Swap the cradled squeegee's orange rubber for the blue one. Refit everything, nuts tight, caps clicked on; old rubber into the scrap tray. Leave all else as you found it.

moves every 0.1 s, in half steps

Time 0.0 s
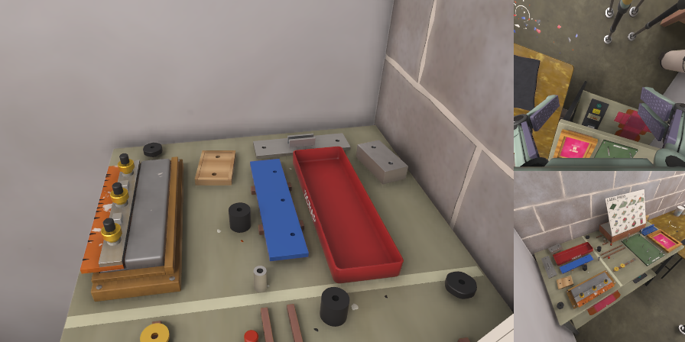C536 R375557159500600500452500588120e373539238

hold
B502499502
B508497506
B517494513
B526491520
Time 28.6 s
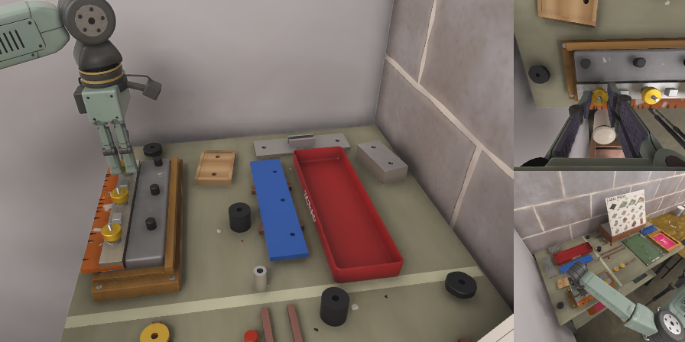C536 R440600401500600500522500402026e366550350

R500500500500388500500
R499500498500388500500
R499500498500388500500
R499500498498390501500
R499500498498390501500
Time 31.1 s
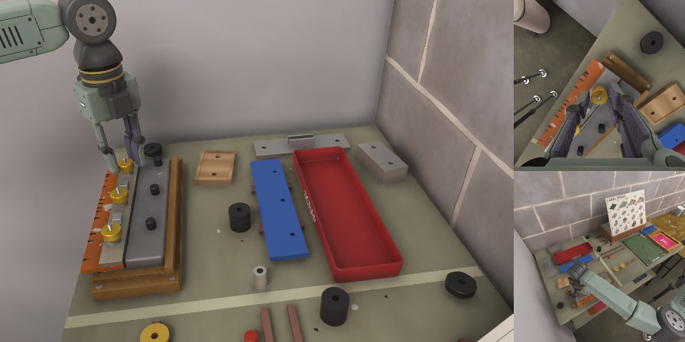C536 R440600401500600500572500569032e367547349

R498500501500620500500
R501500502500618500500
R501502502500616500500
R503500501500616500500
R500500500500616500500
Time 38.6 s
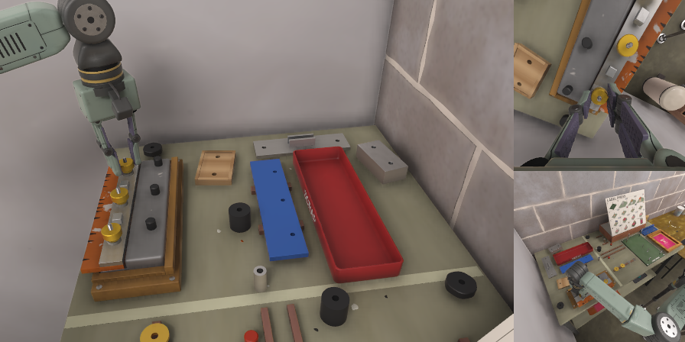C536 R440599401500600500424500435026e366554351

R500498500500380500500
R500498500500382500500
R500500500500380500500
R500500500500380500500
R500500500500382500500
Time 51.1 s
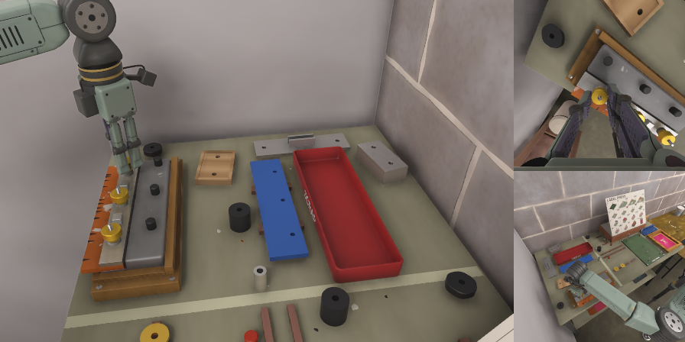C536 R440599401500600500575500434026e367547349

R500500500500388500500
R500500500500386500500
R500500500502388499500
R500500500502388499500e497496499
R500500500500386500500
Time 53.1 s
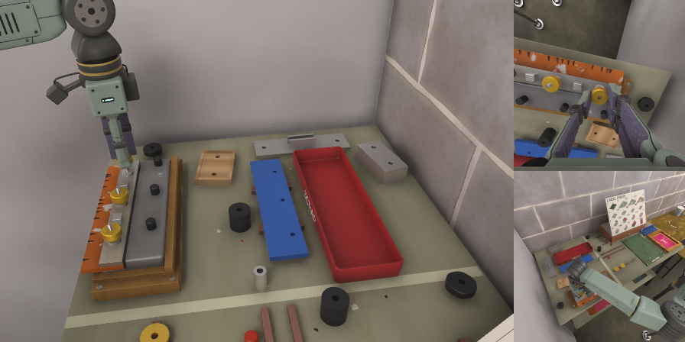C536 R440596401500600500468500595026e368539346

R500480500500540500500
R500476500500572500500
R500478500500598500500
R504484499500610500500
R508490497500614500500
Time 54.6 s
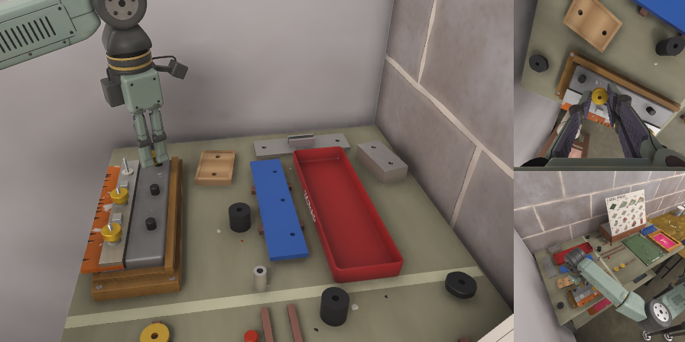C536 R453594398500600500547500412026e377550352

R506522498500584500500
R500532500500552500500
R498530501500526500500
R500522500
R500512500
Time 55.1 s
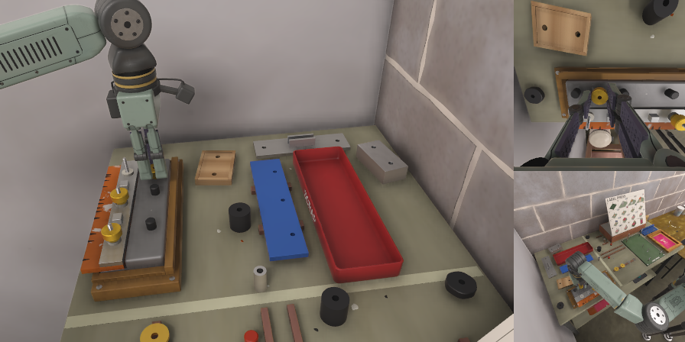C536 R453600398500600500514500401026e377555353

R500508500500500500500
hold
hold
R500502500500500500510
hold
hold
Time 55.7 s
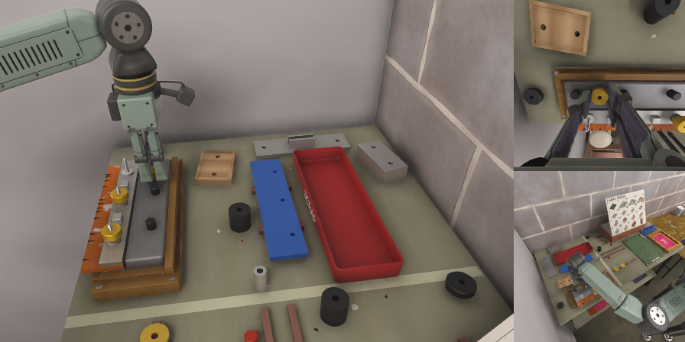C536 R453602398500600500513500401030e376555353

hold
R500496500
R500486500
R496476501
R475468506
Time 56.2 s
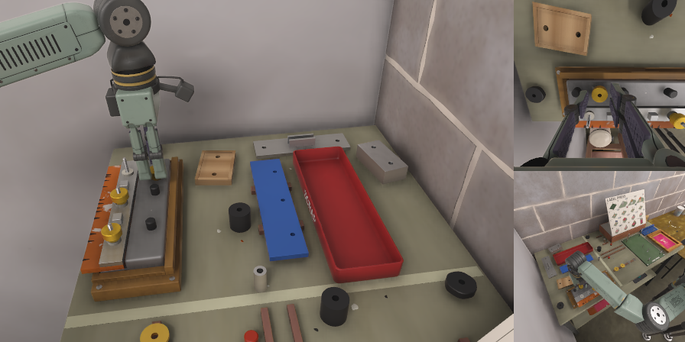C536 R453599398500600500514500401036e377554353

R449468513500500500493
R437478515
R443494513
R465508510
R489516504
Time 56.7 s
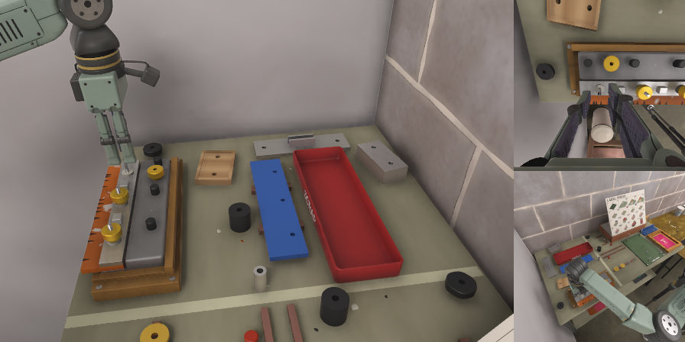C536 R440595401500600500514500401029e367552351

hold
hold
hold
hold
R500518500
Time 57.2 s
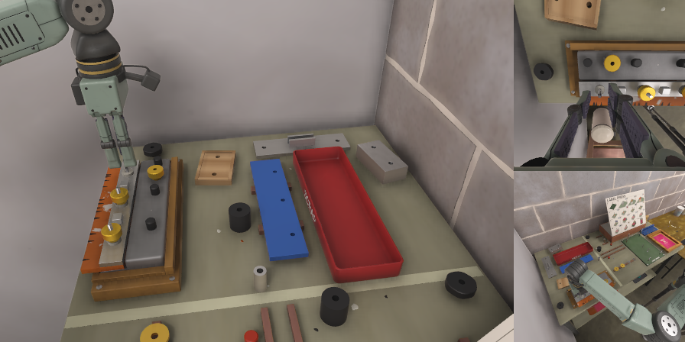C536 R440596401500600500513500401029e367553351

R498534501
R498534501
R500524500
R500516500
R500508500
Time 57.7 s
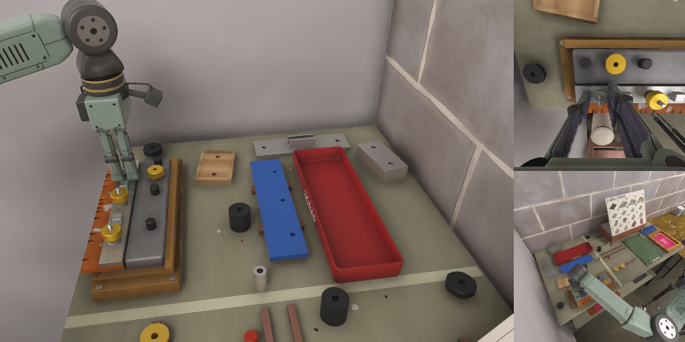C536 R440603401500600500514500401029e366557352

hold
R500502500500500500490
R500502500500500500487
hold
hold
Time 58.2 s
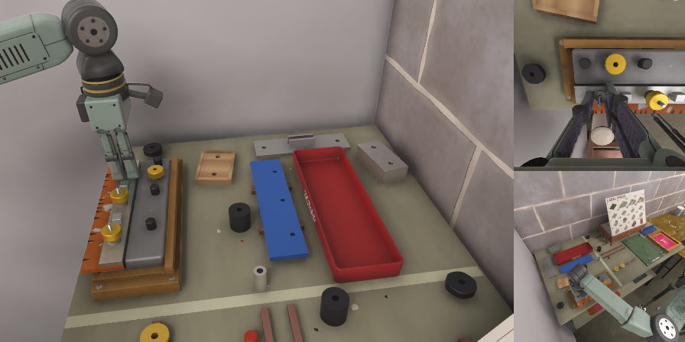C536 R440604401500600500514500401018e366557352

hold
hold
R500492500
R500484500
R502470499
R500464500
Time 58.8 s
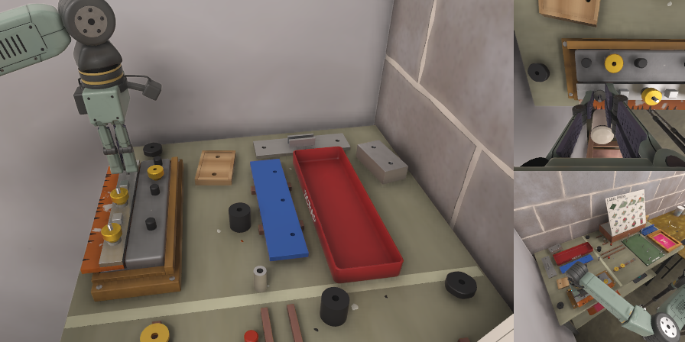C536 R440599401500600500514500401018e366555351

R500464500
R504470499
R527480493
R551492489
R561504486
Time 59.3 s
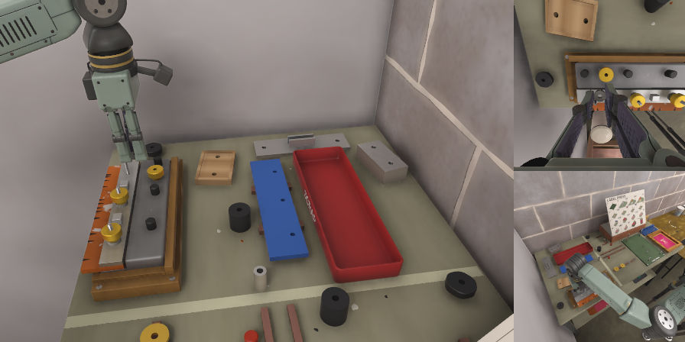C536 R447593400500600500513500401018e372551351

R557514487
R535522492
R511524496
R500520500
R498512501
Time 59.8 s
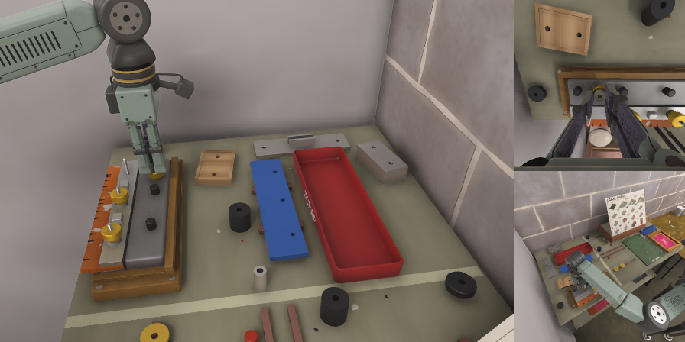C536 R453599398500600500514500401018e377554353

R500506500
hold
hold
R500500500500500500511
hold
hold
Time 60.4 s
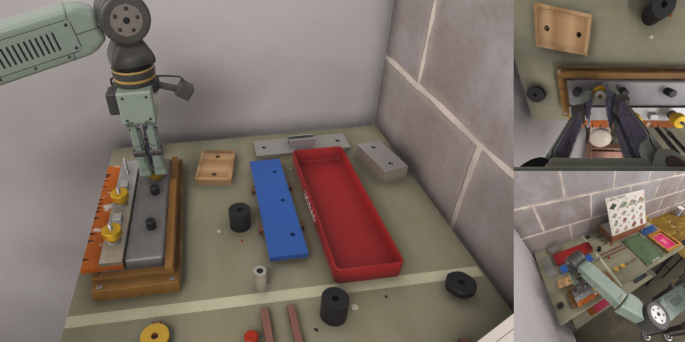C536 R453599398500600500514500401025e377554353

hold
R500494500
R500484500
R499474498500510500507
R497472492500526500500
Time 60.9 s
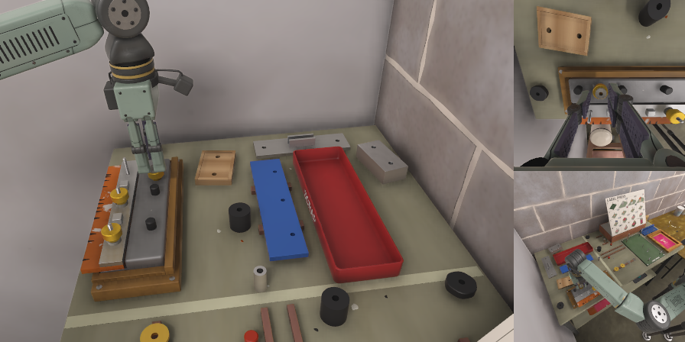C536 R453597398500600500512500401029e377552352

R493478485500552500500
R487486479500584500500
R483492474500606500500
R482496472500610500500e471494495
R483496470500612500500e473492494
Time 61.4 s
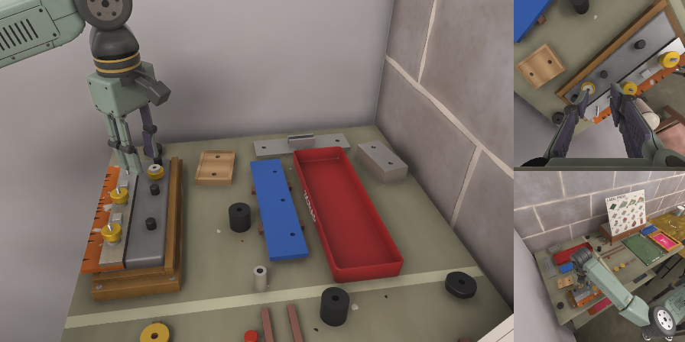C536 R450592392500600500437501422036e371551351

R483496470501614502500
R484498472499612503500e477494493
R484500472498612501500e476486491
R482500472498610501500e473502494
R482498472500612500500e475506496
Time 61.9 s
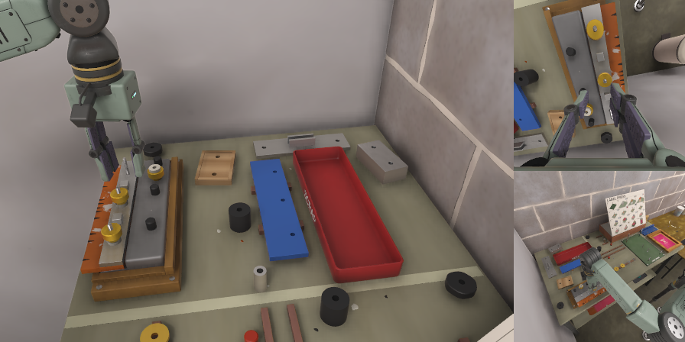C536 R445592384500600500402500518036e364551350

R485500475500612500500e478494492
R492502482498612501500e486500496
R495504491498594501500
R497512499500566500500
R500512500500536500500
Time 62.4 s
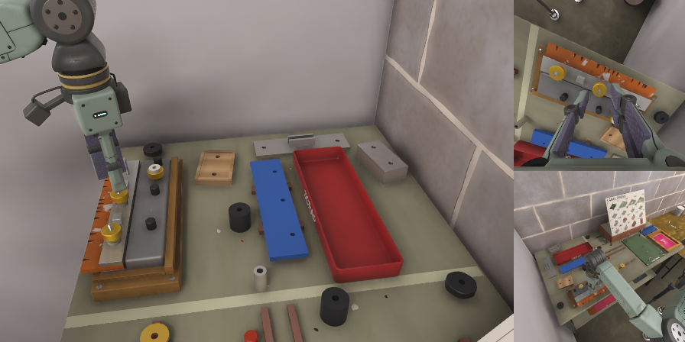C536 R443593380500600500453500588036e360552349

R500508500500516500500
R500504500
hold
hold
R499514498
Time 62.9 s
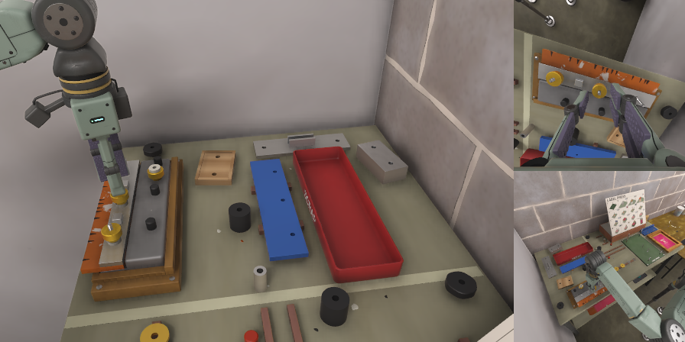C536 R443594380500600500459500591036e360553349

R499526498
R500528500
R501518502
R500512500
R500506500501500502481
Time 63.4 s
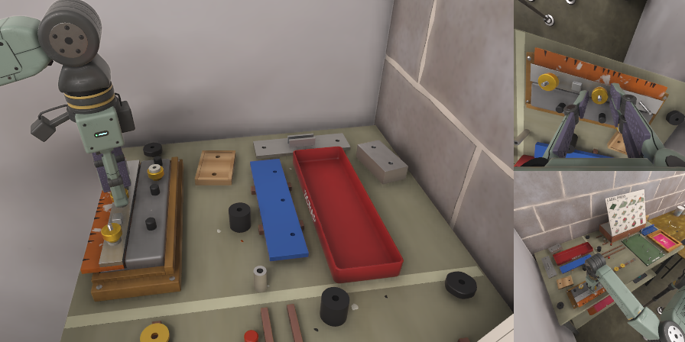C536 R443599380500600500459500591036e359556350

hold
R500500500500500500500
hold
hold
hold
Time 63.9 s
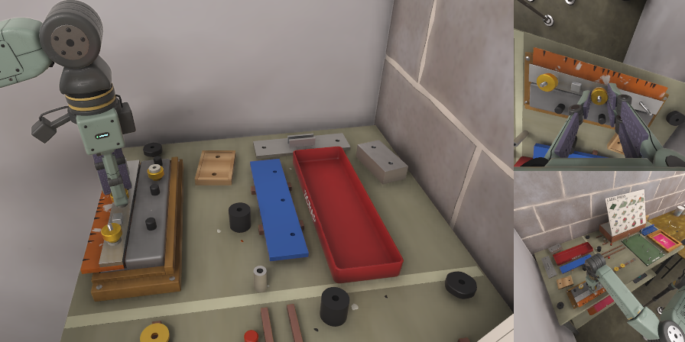C536 R443600380500600500459500591026e360556350

R500500500500492500500
R500500500500452500500
R500500500500410500500
R500500500500390500500
R500500500500386500500
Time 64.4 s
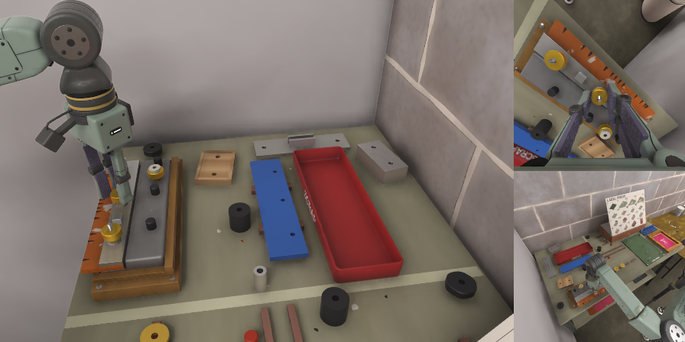C536 R443600380500600500424500565026e359553349

R500500500500386500500
R500500500500386500500
R500500500500388500500
R500500500500390500500
R500500500500388500500
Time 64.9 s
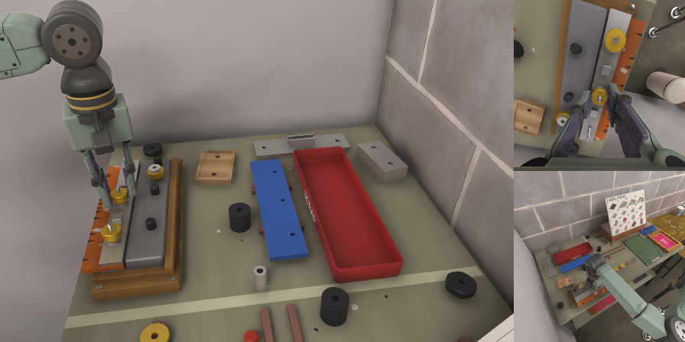C536 R443600380500600500412499453026e359547347

R500500500500390500500
R500500500500388500500e499492496
R498500501500386500500
R498500501500386500500e497498499
R498500501500386500500e499508503
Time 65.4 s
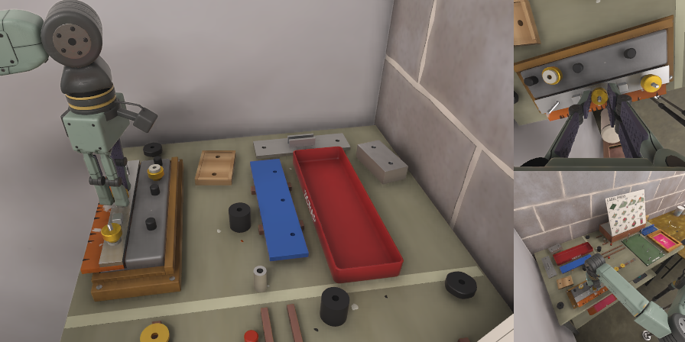C536 R443600380500600500497500400026e359544346

R498500501500386500500
R498500501500388500500e499496498
R498500501500388500500e498502501
R498500501500388500500
R497500499500386500500e501504502
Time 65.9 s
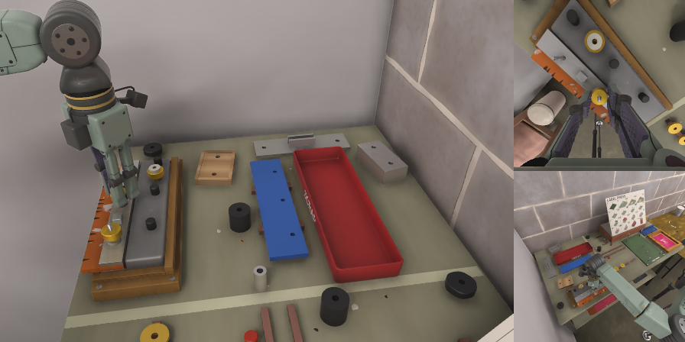C536 R443600380500600500586500450026e359543346

R497500499500388500500
R500500500500388500500e500500500
R499500498500386500500e501506504
R500500500500388500500
R499500498498390501500e503502501
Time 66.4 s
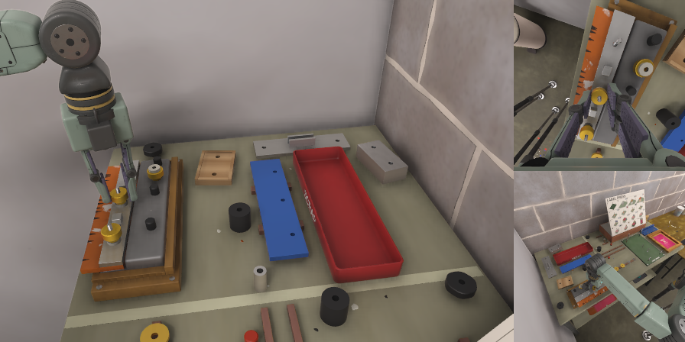C536 R443600380500600500586500551026e359543346

R499500498500388500500e501506502
R499500498500390500500
R500500500500388500500
R500500500500394500500
R500500500500434500500
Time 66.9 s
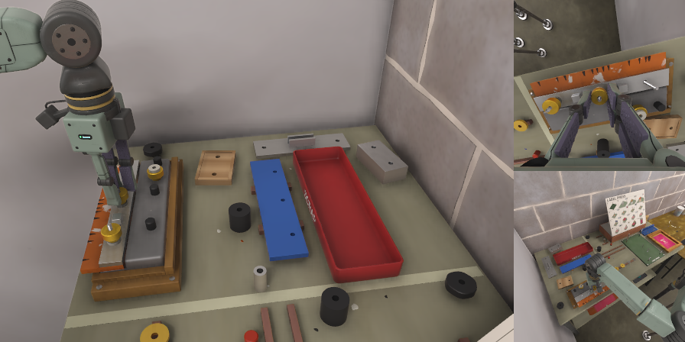C536 R443600380500600500500500600026e360539344

R500500500500476500500
hold
hold
R500502500500550500510
R500502500500600500506
